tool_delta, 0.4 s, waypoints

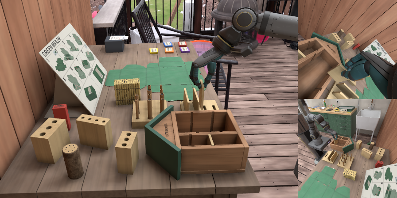R 151 368 738, 0 100 0, -100 0 -1, 2, tips 13 33 104, 17 48 105, 3 48 105. Base. Camera 1400, -2 49 87, 100 3 0

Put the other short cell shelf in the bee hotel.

R640549509500500500498t502514495i500492497m500495498
